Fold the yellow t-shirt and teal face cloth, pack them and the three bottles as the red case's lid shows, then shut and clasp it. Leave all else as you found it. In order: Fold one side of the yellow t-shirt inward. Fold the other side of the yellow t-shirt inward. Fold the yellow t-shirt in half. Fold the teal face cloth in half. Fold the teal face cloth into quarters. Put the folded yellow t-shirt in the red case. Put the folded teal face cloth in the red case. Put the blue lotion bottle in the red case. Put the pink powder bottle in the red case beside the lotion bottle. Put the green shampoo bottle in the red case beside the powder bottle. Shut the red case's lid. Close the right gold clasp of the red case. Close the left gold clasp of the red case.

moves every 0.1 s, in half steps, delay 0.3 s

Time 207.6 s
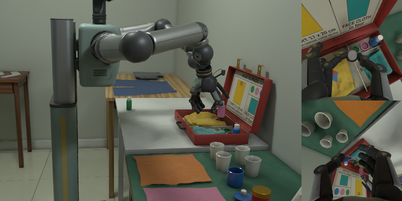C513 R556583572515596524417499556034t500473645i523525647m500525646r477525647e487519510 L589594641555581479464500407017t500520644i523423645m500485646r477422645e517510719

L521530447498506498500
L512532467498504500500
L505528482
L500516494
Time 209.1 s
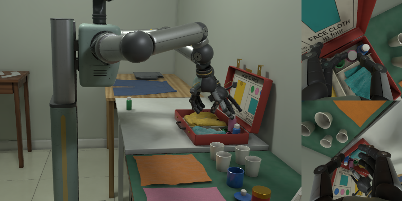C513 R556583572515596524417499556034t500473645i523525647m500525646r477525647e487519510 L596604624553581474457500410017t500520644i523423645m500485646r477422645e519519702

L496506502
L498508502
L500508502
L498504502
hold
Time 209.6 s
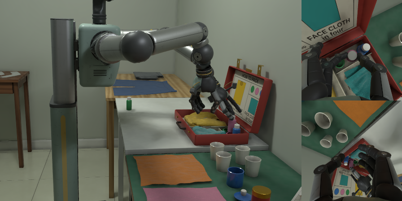C513 R556583572515596524417499556034t500473645i523525647m500525646r477525647e487519510 L596606624553581474457500410017t500520644i523423645m500484646r477422645e519520702

hold
hold
L498498502
L498500502
L498504502
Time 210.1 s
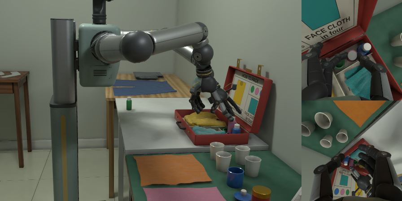C513 R556583572515596524417499556034t500473645i523525647m500525646r477525647e487519510 L596607624553581474457500410017t500520644i523423645m500484646r477422645e519521702

L498506502
L498506502
L498506502
L496508502
L496508502
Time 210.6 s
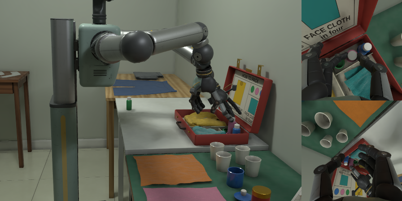C513 R556583572515596524417499556034t500473645i523525647m500525646r477525647e487519510 L596608624553581474457500410017t500520644i523423645m500484646r477422645e519522701

L498508502
L498508502
L496508502
L498506502
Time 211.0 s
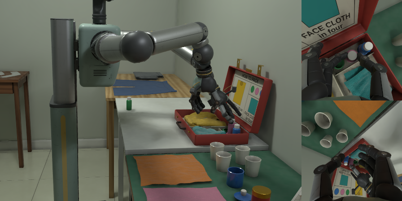C513 R556583572515596524417499556034t500473645i523525647m500525646r477525647e487519510 L596610624553581474457500410017t500520644i523423645m500484646r477422645e519523701

L498504502
L498504502
L498498502
hold
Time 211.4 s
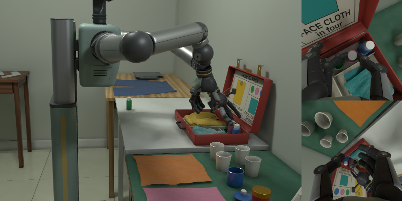C513 R556583572515596524417499556034t500473645i523525647m500525646r477525647e487519510 L596612624553581474457500410017t500520644i523423645m500484646r477422645e519524701

hold
hold
hold
hold
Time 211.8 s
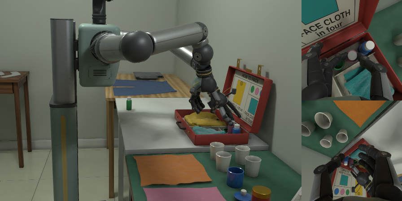C513 R556583572515596524417499556034t500473645i523525647m500525646r477525647e487519510 L596612624553581474457500410017t500520644i523423645m500484646r477422645e519524701

Lt500493498m500510497
Lt500499500m500501500
Lt500501500m500499500
hold
Lt500501500
Lt500501500m500499500
Lt500505500m500496500
Lt500510500i500488494m500489500r500488494
Lt500512500i500486492m500488500r500482489
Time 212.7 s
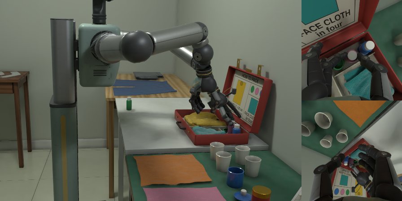C513 R556583572515596524417499556034t500473645i523525647m500525646r477525647e487519510 L596612624553581474457500410021t500521645i523423645m500482647r477422645e519524701

Lt500508500i500483490m500491500r500482489
Lt500503500i500485489r500486490
Li500488491r500491493
hold
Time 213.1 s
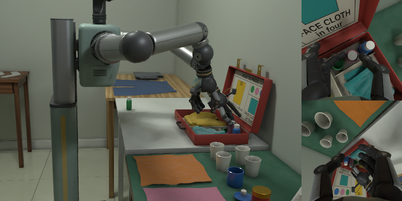C513 R556583572515596524417499556034t500473645i523525647m500525646r477525647e487519510 L596612624553581474457500410037t500529645i523415641m500474647r477413641e519524701

Lr500497497
Li500498499
hold
Lr500497497
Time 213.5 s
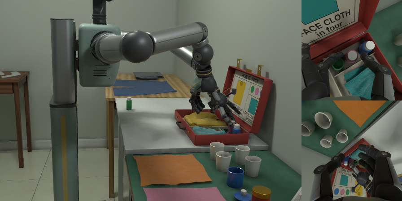C513 R556583572515596524417499556034t500473645i523525647m500525646r477525647e487519510 L596612624553581474457500410044t500532645i523400631m500470647r477399631e519524701

hold
hold
hold
L494480504
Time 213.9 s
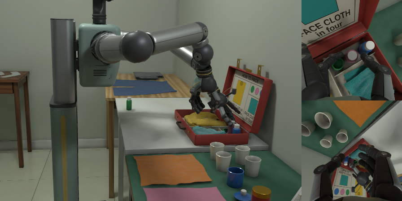C513 R556583572515596524417499556034t500473645i523525647m500525646r477525647e487519510 L596612624553581474457500410044t500532645i523398629m500470647r477400632e519524701

L488460507500498500500
L479442521502492502500
L466438532502486502500
L455442551502480504500
L446454567502474506500
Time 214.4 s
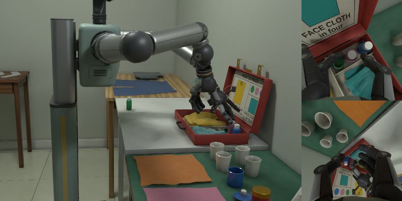C513 R556583571515596524417499556034t500473645i523525647m500525646r477525647e487519510 L595608625553581475457500410044t500532645i523398630m500470647r477400631e519521702

L447470571502468506500
L447482571501464508500
L448490567500464508500
L450492567500464506500
